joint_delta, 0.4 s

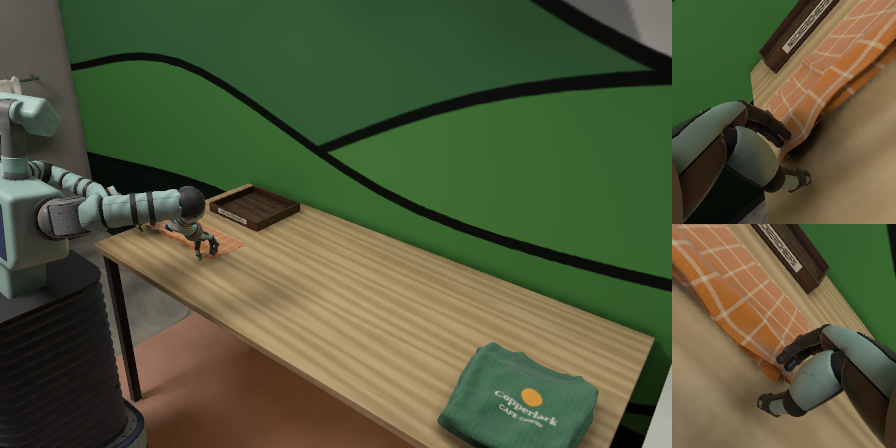R joints 91 58 -107 108 -159 58 -97, 533 -181 24, 0 0 -100, 100 2 0, 40, tips 12 13 104, 18 65 105, 3 66 105. L joints 59 55 -71 114 43 -84 110, 519 163 24, 15 0 -99, -99 -2 -15, 41, tips 13 -13 105, 18 -66 105, 3 -66 105. Torso joints 229. Base. Camera -495 -1585 1020, 70 55 -45, 63 -78 3

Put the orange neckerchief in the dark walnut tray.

R501504498509508502497499t500500500i500500500m500500500 L497502500510508490503501t500500500i500500501m500500500 B500500500
